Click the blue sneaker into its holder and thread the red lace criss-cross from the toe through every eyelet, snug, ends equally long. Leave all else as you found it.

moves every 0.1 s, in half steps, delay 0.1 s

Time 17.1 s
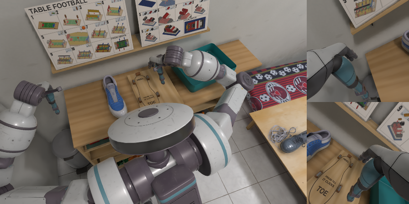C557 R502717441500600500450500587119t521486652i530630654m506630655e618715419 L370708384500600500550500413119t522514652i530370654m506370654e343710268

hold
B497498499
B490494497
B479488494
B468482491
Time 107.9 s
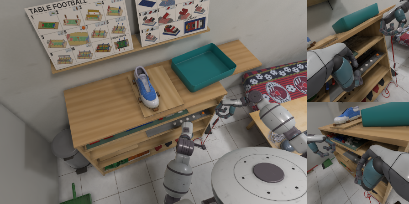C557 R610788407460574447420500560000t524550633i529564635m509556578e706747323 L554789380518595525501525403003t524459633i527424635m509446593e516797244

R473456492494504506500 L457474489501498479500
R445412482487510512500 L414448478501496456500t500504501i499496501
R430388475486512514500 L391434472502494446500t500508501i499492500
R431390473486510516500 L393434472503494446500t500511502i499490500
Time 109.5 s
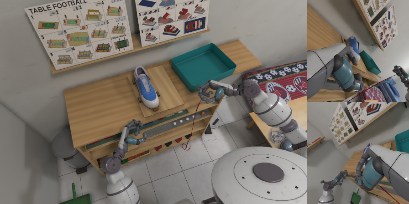C557 R558708390423530444440499580000t524550633i529564635m509556578e700743338 L484741360592506539539501408021t524471633i525413635m509446593e493794227

R437398475488510515500 L500500500
R442400477489508513500
R444404478
R446406479
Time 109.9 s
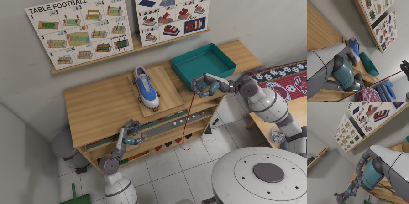C557 R544686385418518446445500584000t524550633i529564635m509556578e693740349 L484740360592504539539500408021t524471633i525413635m509446593e491793226

R450408480
R452408481
R454410479
R454410479
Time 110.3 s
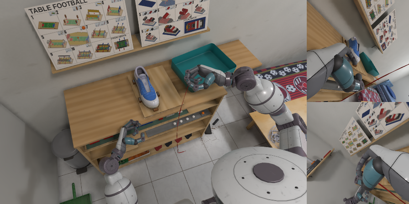C557 R534666381417518446446500584000t524550633i529564635m509556578e681732365 L484740360592504539539500408021t524471633i525413635m509446593e491793226

R454410481
R452408481
R452410479
R452410479
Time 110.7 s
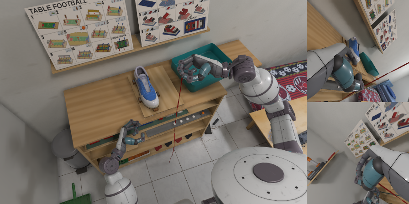C557 R524647377417518446446500584000t524550633i529564635m509556578e665723379 L484740360592504539539500408021t524471633i525413635m509446593e491793226

R452408479
R452408479
R454410479
R454410479
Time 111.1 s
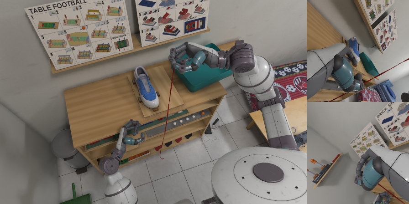C557 R514628372417518446446500584000t524550633i529564635m509556578e648709389 L484740360592504539539500408021t524471633i525413635m509446593e491793226

R454410479
R452410481
R452410481
R454412479
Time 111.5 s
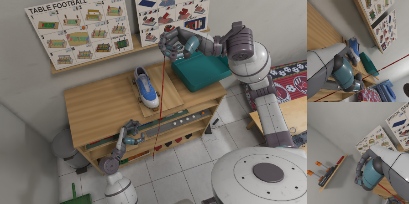C557 R504609368417518446446500584000t524550633i529564635m509556578e632693395 L484740360592504539539500408021t524471633i525413635m509446593e491793226

R464420483e453424507
R474430489e465434502
R487444493
R496454499
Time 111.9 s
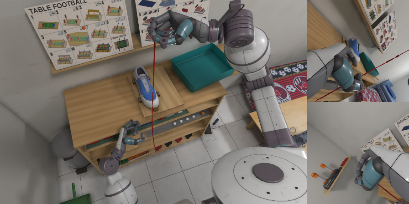C557 R496593365417518446446500584000t524550633i529564635m509556578e621677397 L484740360592504539539500408021t524471633i525413635m509446593e491793226

R500458500
R502460501
R500460500
R500462500
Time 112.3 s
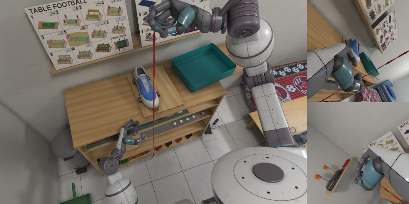C557 R496584365417518447446500584000t524550633i529564635m509556578e618670397 L484740360592504539539500408021t524471633i525413635m509446593e491793226

R500476500
R500492500
hold
hold
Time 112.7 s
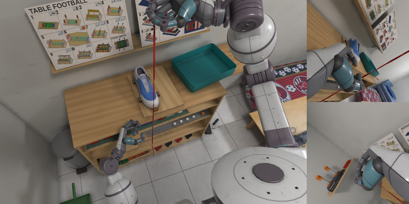C557 R496580365417518447446500584000t524550633i529564635m509556578e616666397 L484740360592504539539500408021t524471633i525413635m509446593e491793226

hold
hold
hold
hold
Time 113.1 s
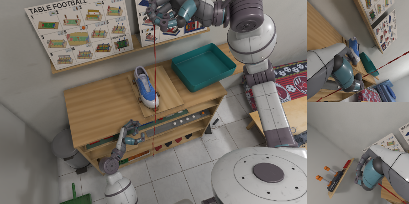C557 R496580365417517447446500584000t524550633i529564635m509556578e616666397 L484740360592504539539500408021t524471633i525413635m509446593e491793226

hold
hold
hold
hold
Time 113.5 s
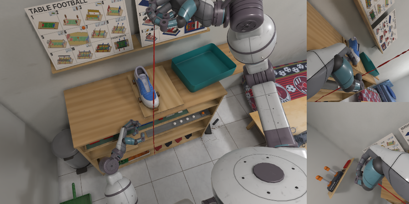C557 R496580365417517447446500584000t524550633i529564635m509556578e616666397 L484740360592504539539500408021t524471633i525413635m509446593e491793226

hold
hold
hold
hold
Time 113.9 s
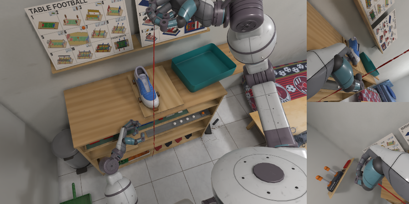C557 R496580365417517447446500584000t524550633i529564635m509556578e616666397 L484740360592504539539500408021t524471633i525413635m509446593e491793226

hold
hold
hold
hold
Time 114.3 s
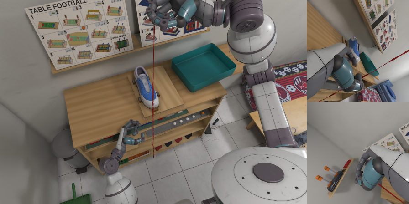C557 R496580365417517447446500584000t524550633i529564635m509556578e616666397 L484740360592504539539500408021t524471633i525413635m509446593e491793226

hold
hold
hold
hold
